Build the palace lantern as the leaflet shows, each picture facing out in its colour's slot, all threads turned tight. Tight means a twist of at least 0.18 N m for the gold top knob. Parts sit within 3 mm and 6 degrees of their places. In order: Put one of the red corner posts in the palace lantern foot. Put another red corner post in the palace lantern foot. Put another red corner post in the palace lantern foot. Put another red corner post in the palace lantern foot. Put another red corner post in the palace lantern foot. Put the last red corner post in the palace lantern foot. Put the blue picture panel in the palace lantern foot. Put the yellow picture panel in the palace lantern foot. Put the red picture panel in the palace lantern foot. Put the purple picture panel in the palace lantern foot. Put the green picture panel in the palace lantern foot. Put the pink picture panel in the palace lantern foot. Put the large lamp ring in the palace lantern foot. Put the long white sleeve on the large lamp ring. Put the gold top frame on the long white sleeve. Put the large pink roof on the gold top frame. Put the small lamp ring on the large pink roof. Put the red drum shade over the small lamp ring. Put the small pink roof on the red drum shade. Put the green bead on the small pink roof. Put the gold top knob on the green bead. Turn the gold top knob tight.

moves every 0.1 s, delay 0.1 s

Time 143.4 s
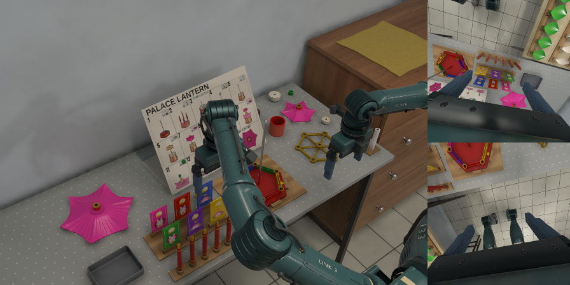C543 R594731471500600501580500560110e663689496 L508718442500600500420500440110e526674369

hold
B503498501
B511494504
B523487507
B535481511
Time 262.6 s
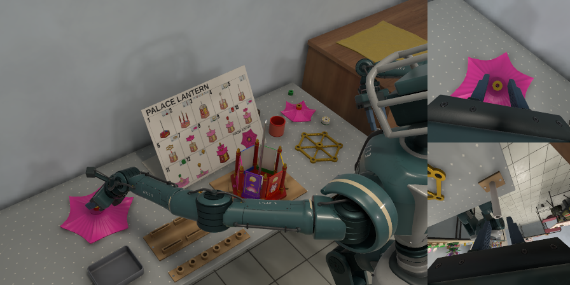C543 R651770556524572435594500535034e703713560 L414782480439574527541501591041e506720423

R501517501
R501513501
R500507500
hold
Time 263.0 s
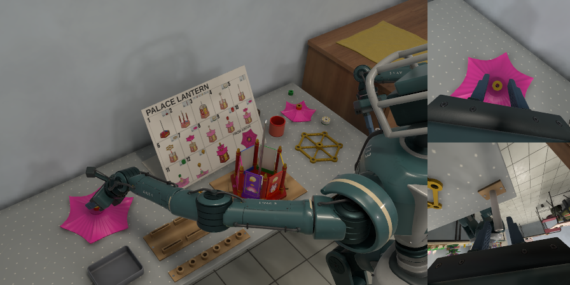C543 R651777556525572435594500535034e701715560 L414782480439574527541501591041e506720423

hold
R500500500500500500466
hold
hold
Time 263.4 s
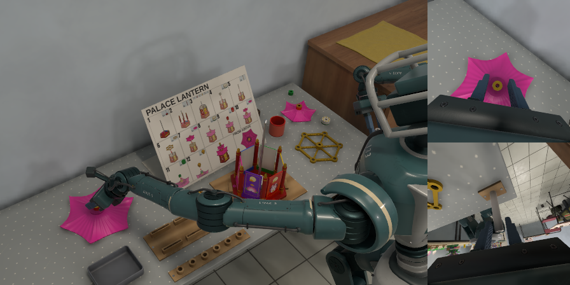C543 R651777556525572435594500535024e701715561 L414782480439574527541501591041e506720423

hold
hold
hold
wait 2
R500493500
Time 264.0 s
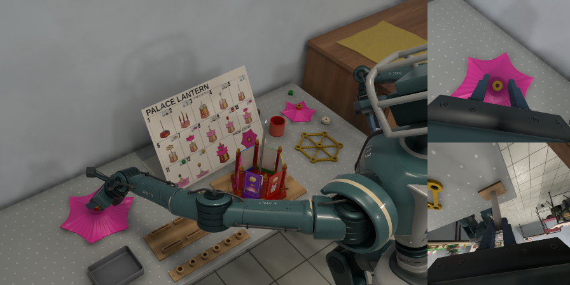C543 R651777556525572435594500535015e701715561 L414782480439574527541501591041e506720423

R500485500
R499475499
R496468498500501500500
R483463492500503500500
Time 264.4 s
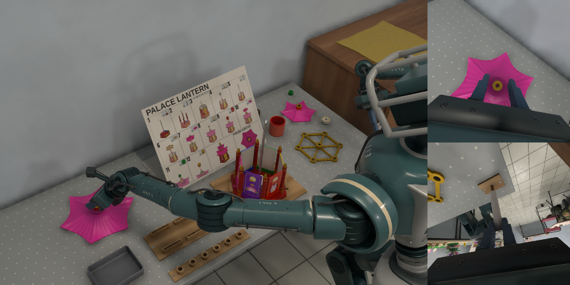C543 R651769556525572435594500535015e702714560 L414782480439574527541501591041e506720423

R470461485499506500500e489489506 Le500500499
R458463480499508500500
R451466477500509500500
R448469475500510500500
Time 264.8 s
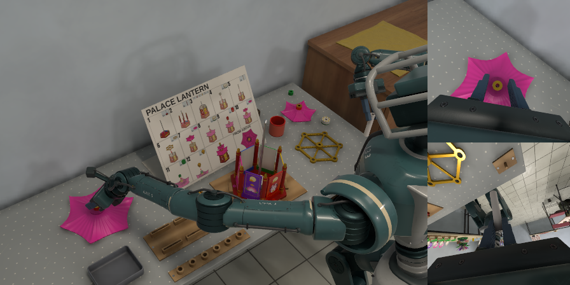C543 R637754550519572433596500526015e699710562 L414782480439574527541501591041e506721422

R446469475500511500500
R446470476499513500500e469486509
R446470477499513501500e468483507
R446469477500514501500
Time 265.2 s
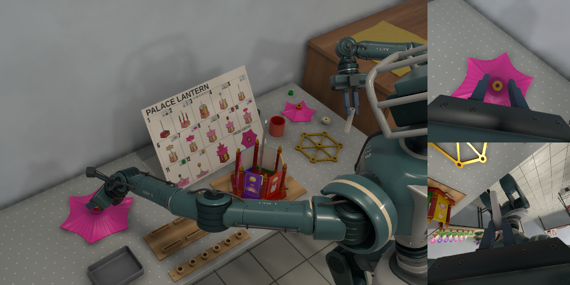C543 R615741540508572431599499511015e686705566 L414782480439574527541501591041e506720422

R445468477500514501500
R446468478500514501500
R446467478500514500500
R446466478500514500500e463478496
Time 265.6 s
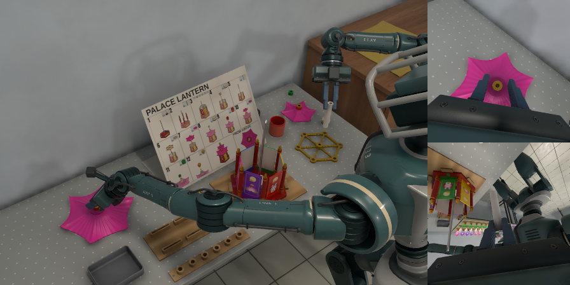C543 R592727530495572431600500492015e671698568 L414782480439574527541501591041e506720423

R446466478500513501500e462476493
R447467479500512501500e462477490
R447466478499512501500e460476486
R447467478500511501500
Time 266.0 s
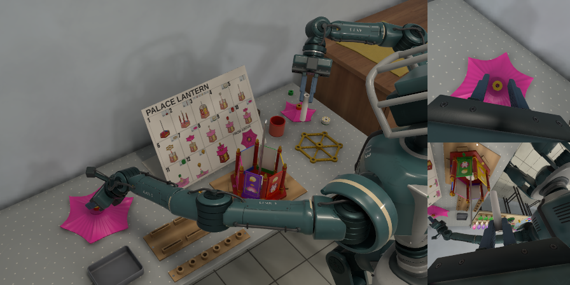C543 R570713521483572433597499474015e655688565 L414782480439574527541501591041e506720423

R448468478500510501500
R453474480500508501500
R460479483500507501500
R469488487500505501500
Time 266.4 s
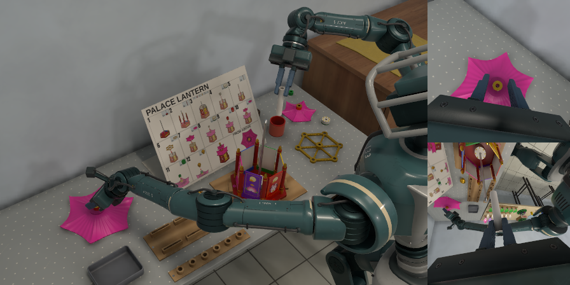C543 R550701512474572436593500462015e638680557 L414782480439574527541501591041e506720423

R479496491500503501500
R489504495
R497508498
R500508500
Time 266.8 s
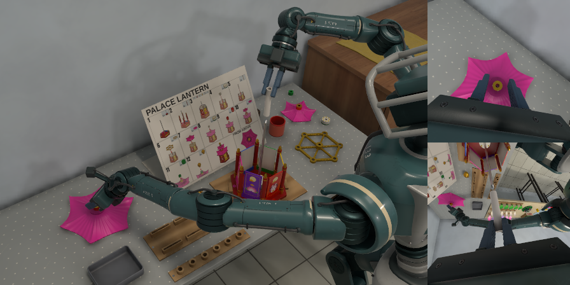C543 R542699508471572437591500458015e630678553 L414782480439574527541501591041e506720423

R500506501
R500503501
hold
hold
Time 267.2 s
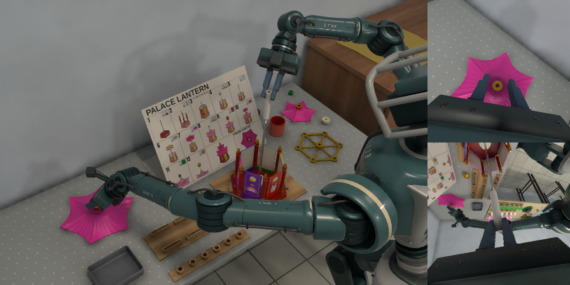C543 R542702509471572437591500458015e630680554 L414782480439574527541501591041e506720423

hold
R500503499
R501506498
R501508499
R500507500e501499500
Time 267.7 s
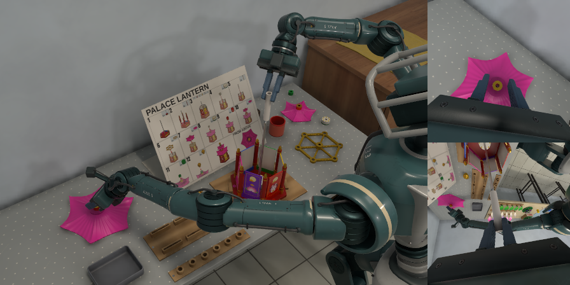C543 R543703508471572437591500458015e631680554 L414782480439574527541501591041e506720423

hold
hold
hold
hold
R500507500
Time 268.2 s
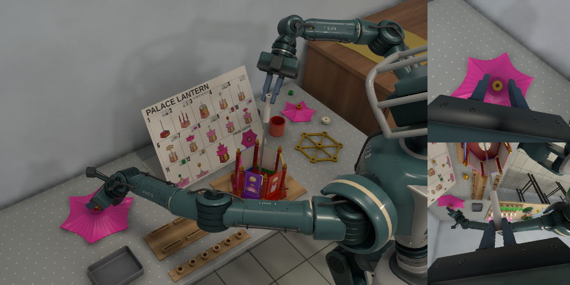C543 R542704508471572437591500458015e631680554 L414782480439574527541501591041e506720422

R500516500
R500528500
R501537500
R501544501
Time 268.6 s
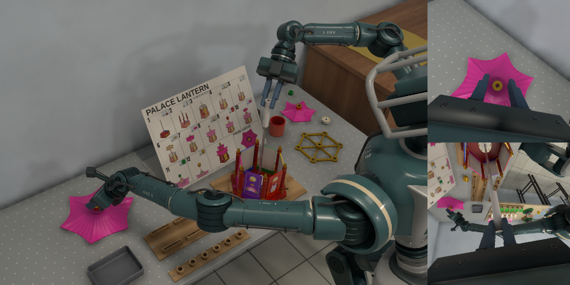C543 R542711508471572437591500459015e631682555 L414782480439574527541501591041e506720422

R500547500
R500548500e499518506
R500548500
R501548501
